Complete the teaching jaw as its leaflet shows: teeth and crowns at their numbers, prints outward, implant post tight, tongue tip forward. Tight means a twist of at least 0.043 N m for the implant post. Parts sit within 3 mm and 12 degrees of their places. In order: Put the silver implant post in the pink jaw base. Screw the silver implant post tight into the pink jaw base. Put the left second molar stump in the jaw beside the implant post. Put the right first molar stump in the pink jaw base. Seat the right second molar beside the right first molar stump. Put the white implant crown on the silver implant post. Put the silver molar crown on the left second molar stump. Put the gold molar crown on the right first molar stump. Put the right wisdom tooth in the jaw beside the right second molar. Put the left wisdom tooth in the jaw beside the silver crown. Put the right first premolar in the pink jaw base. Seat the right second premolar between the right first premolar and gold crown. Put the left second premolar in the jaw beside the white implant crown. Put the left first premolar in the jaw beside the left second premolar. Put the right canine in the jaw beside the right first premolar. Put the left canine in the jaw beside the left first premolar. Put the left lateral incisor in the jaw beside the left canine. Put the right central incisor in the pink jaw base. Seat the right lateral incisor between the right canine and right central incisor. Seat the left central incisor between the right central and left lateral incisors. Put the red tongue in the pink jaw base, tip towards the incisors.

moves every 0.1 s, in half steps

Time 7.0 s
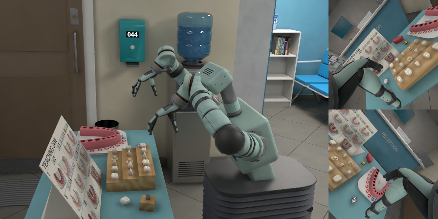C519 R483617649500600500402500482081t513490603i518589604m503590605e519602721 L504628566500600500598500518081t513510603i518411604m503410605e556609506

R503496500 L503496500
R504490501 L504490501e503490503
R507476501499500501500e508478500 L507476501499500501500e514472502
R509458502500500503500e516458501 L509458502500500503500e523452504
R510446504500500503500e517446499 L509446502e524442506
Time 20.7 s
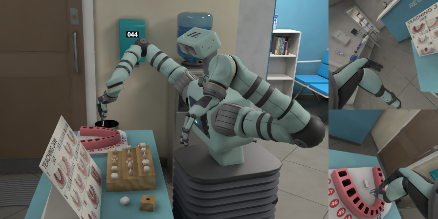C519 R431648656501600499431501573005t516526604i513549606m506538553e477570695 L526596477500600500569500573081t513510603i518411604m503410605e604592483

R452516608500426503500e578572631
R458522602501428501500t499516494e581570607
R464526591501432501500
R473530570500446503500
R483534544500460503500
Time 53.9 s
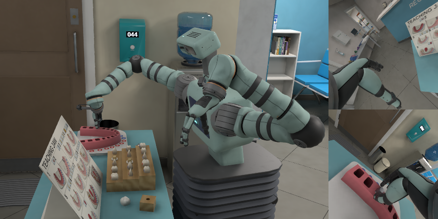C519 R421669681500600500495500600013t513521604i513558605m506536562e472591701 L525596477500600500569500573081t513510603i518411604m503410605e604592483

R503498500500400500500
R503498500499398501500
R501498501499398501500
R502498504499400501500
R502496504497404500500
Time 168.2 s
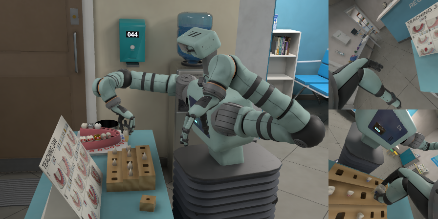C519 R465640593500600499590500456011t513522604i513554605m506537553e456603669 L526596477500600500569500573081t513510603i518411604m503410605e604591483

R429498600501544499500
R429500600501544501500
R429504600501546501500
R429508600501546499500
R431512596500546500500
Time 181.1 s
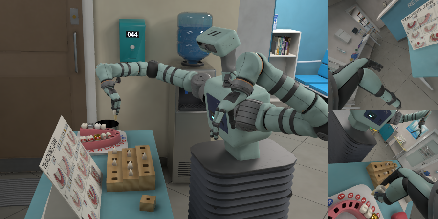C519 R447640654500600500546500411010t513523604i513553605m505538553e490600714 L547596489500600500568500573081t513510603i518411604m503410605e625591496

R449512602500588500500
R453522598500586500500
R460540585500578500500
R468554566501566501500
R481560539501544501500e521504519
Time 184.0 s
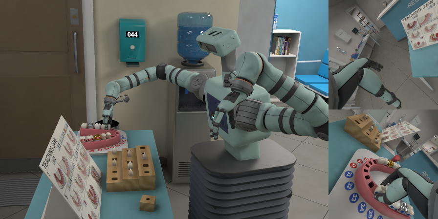C519 R434669677500600500469500405010t513523604i513553605m505538553e504606729 L547596489500600500568500573081t513510603i518411604m503410605e625591495

Rt500503499i501496499
R500498500500498500500t500499500i500501500
Rt500499500
Rt500499500i499502500
R501496501t500498500i500503500
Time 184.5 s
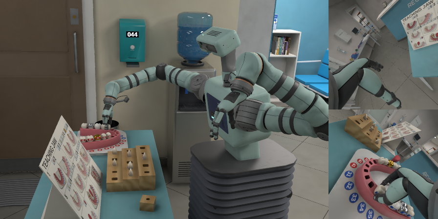C519 R434669677500600500470500405013t513520604i513555606m505538553e503606728 L547596489500600500568500573081t513510603i518411604m503410605e625591495

R501492501t500495500i500508500m500500501
R503478500t500494500i500507500m500499504
R504462496500498500500t500497500m500500505
R507446480500478500500t501500500m500500505
R513440458500454500500t500501500m500500505
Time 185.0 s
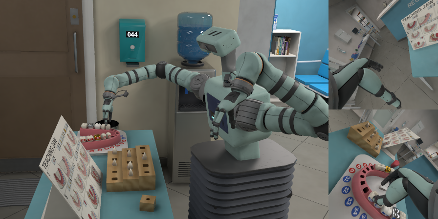C519 R435660674500600500481500402021t513516604i513562606m505537558e503604728 L547595489500600500568500573081t513510603i518411604m503410605e625591496

R519456431500432500500m500499503
R523478411500418500500m500499503
R525488399500414500500i500499500m500500502
R528492396500412500500
R531494393500412500500
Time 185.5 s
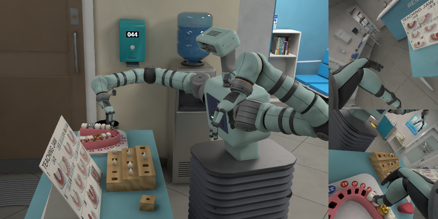C519 R442656649500600500557500418020t513517604i513562606m505536562e487607711 L546596489500600500568500573081t513510603i518411604m503410605e625591495

R532496392500414500500
R531500393500414500500
R528504396500414500500
R526508408501420501500
R524512422501428501500
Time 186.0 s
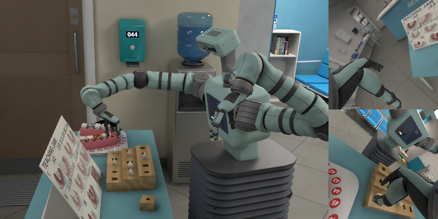C519 R449657621500600500599500483020t513517604i513562606m505537562e475605677 L546596489500600500568500573081t513510603i518411604m503410605e625591496

R516520442499440501500
R512524462499454501500
R509522481500474500500
R504518496499490501500
R501510501499496501500
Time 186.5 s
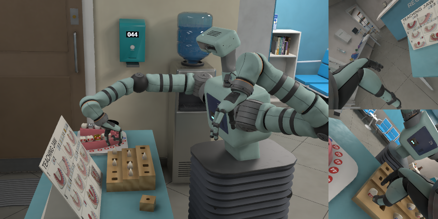C519 R451664613500600500599500513020t513517604i513562606m505537562e475606660 L547596489500600500568500573081t513510603i518411604m503410605e625591496

hold
hold
hold
hold
hold
R503498505
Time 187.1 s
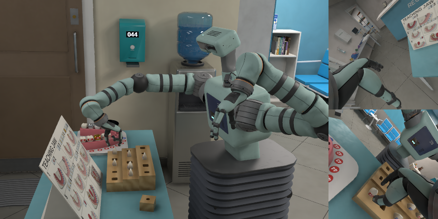C519 R451664613500600500599500513020t513517604i513562606m505537562e475606660 L547596489500600500568500573081t513510603i518411604m503410605e625591496

hold
hold
hold
R502520504t500505500i500494500
R503540505
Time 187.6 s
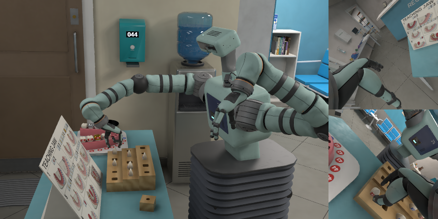C519 R451667613500600500599500513017t513518604i513559606m505537562e475607660 L547596489500600500568500573081t513510603i518411604m503410605e625591496

R504538504i500493500
R503524503t500504500i500493500
R503510503t500504500i500493500
Rt500504500i501493500
Rt500501500i501496499
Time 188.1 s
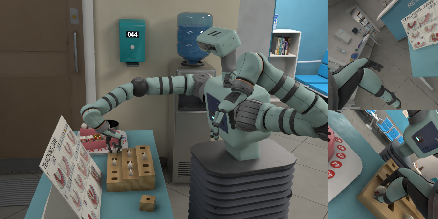C519 R452672613500600500599500513010t513522605i513553607m505537562e475611660 L547596489500600500568500573081t513510603i518411604m503410605e625591496

Rt500506498i501492497m500500499
Rt501511497i502487495m500500497
Rt501514496i502485495
R500498503m500500497
Rm500500497
hold
Rm500500497
hold
R503498503
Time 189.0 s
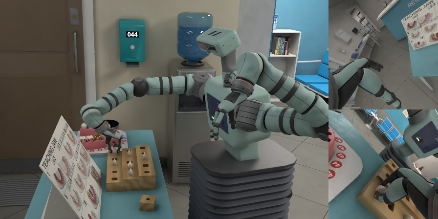C519 R451672613500600500599500513008t513524604i513552606m505537556e475611659 L547596489500600500568500573081t513510603i518411604m503410605e625591496

R503496503m500500498
R503488503
R503478503
R503466503m500501498
R503452503
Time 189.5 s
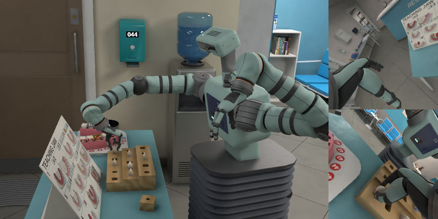C519 R452668614500600500599500513008t513524604i513551606m505537554e475608661 L547596489500600500568500573081t513510603i518411604m503410605e625591496

R500424508500488500500
R498404517500470500500
R498416533501444499500
R494440548501422499500
R492460557500412500500
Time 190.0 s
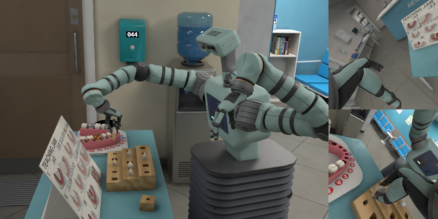C519 R450648620500600499586501551009t513524604i513551606m505538553e477590659 L547596489500600500568500573081t513510603i518411604m503410605e625591496

R491474561500408500500
R490484566503408500500
R488492567503410500500
R490498566503410500500
R490500566501408501500
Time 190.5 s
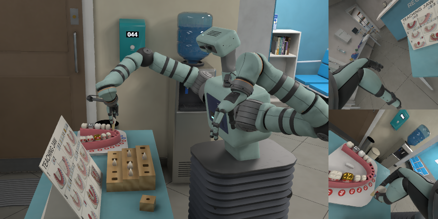C519 R447645637500600500517500599009t513524604i513551606m505538553e482576671 L547596489500600500568500573081t513510603i518411604m503410605e625591496

R490504563500410500500
R489510560500412500500
R491520556500416500500
R493528547500426500500
R495538533500444500500
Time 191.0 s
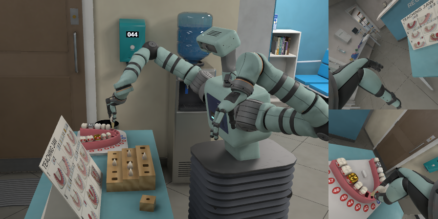C519 R444650652500600500440500580009t513524604i513551606m505538553e488573694 L547596489500600500568500573081t513510603i518411604m503410605e625591496

R498544520500462500500
R499536510500480500500
R502522504
R503510503
R501500501499500501500
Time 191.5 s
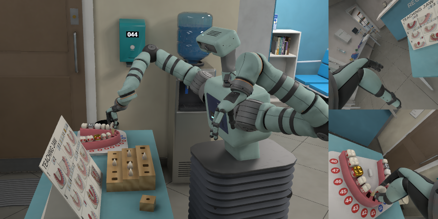C519 R443658655501600500426500567009t513524604i513551606m505538553e488577698 L546596489500600500568500573081t513510603i518411604m503410605e625591496

hold
hold
R501508501
R500520500
R500530500
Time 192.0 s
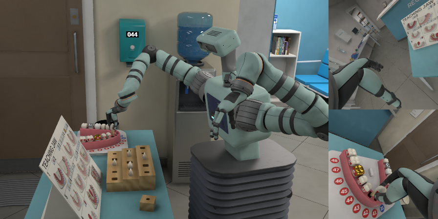C519 R443661654500600500426500567009t513524604i513551606m505538553e487579697 L547596489500600500568500573081t513510603i518411604m503410605e625591496

R501534501
R501532501
R501526501
R503514503
Rt502513496
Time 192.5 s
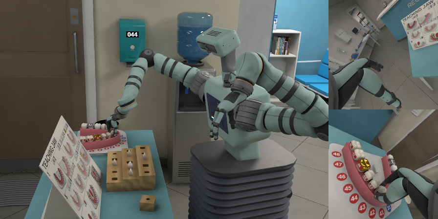C519 R443669654500600500426500567009t513524604i513551606m505538553e484583696 L547596489500600500568500573081t513510603i518411604m503410605e625591496

hold
hold
R500498503500498500500t502510497i502489496
Rt500503499i500496499
R501498501t499500500i500501500
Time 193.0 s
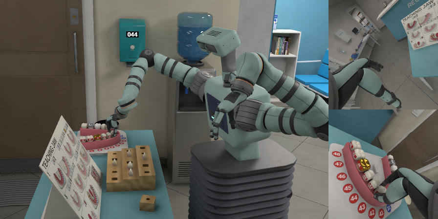C519 R443669655500600500425500567009t513523604i513551606m505538553e484583696 L547596489500600500568500573081t513510603i518411604m503410605e625591496

Rt500499500i500502500
Rt500499500i500502500
R501494501t500498500i500502500
R501480501t500494500i500507500m500500501
R503460500t500493500i500509499m500501503
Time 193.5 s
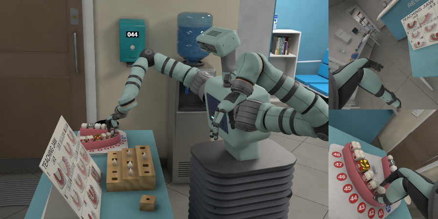C519 R443667654500600500426500567014t513520604i513555606m505538553e485582696 L547596489500600500568500573081t513510603i518411604m503410605e625591496

R509438481500494500500t500496500i500507499m500500504
R519428458500484500500t500499500m500500505
R527442428500474500500t500501500i500501500m500500504
R535464403500468500500m500499504
R538480394500468500500m500499503
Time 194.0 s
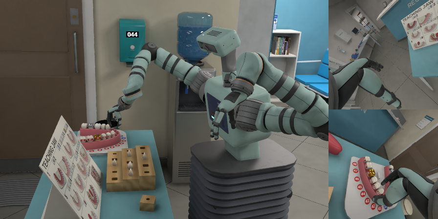C519 R449653639500600500415500552021t513516604i513562605m505538559e486574690 L547596489500600500568500573081t513510603i518411604m503410605e625591496

R539488393500468500500m500499503
R540492391500468500500m500499502
R540494391499470499500
R540496391499470499500
R540500391499470499500
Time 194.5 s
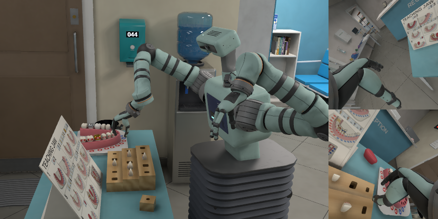C519 R459651609500600501403500525020t513517604i513562605m505536562e483572668 L547596489500600500568500573081t513510603i518411604m503410605e625591496

R539502393497468500500
R538504394497468500500e500520425
R537510402497470500500e500528431
R533516414497470500500
R525524436497476500500
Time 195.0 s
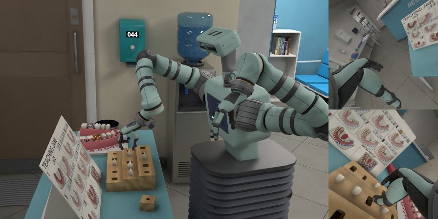C519 R470654580500600501400500496020t513517604i513562605m505536562e484577648 L547596489500600500568500573081t513510603i518411604m503410605e625591496

R516528455497482500500
R509526478497490500500
R504518496
R501508501499498501500
hold
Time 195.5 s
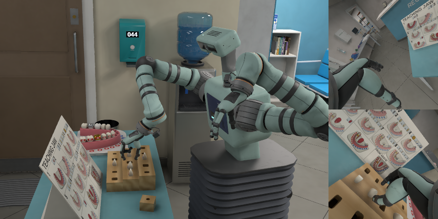C519 R472661574500600500401500487020t513517604i513562605m505536562e484582642 L547596489500600500568500573081t513510603i518411604m503410605e625591496

R500498503500500500500
hold
R500500503t500503500i500498500
R501520501t500505500i500496500
R500538500499500499500i500496500
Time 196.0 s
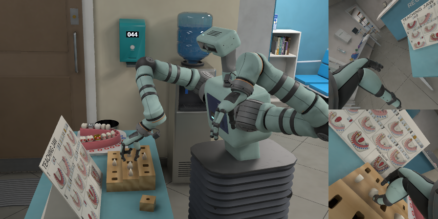C519 R472663574500600500401500487017t513519604i513561605m505536562e484583642 L547596489500600500568500573081t513510603i518411604m503410605e625591496

R500536503t500504500i500496500
R500524503t500504500i500496500
R500510503i500496500
Rt500504500i500496500
Rt500499500i500496500
